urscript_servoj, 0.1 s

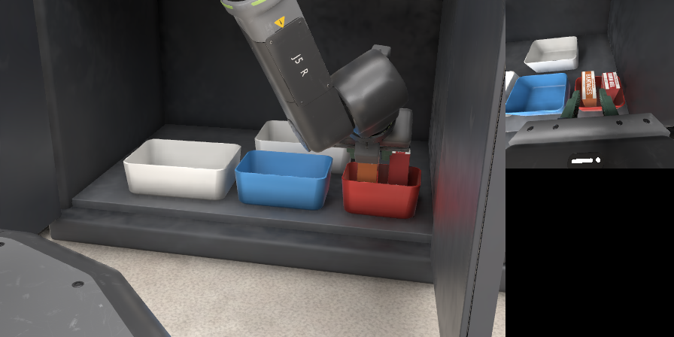R joints 76 102 43 -63 -27 -141, 311 -754 169, 56 -55 -62, -70 -71 0, 36. Torso joints 64. Camera -350 -147 487, 80 -48 -36, -52 -85 -1
servoj([1.3271, 1.7850, 0.7555, -1.0999, -0.4761, -2.4536])
rq_move(171)
set_torso([0.064])

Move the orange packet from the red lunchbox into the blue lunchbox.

servoj([1.3232, 1.8606, 0.6302, -1.1801, -0.4533, -2.3589])
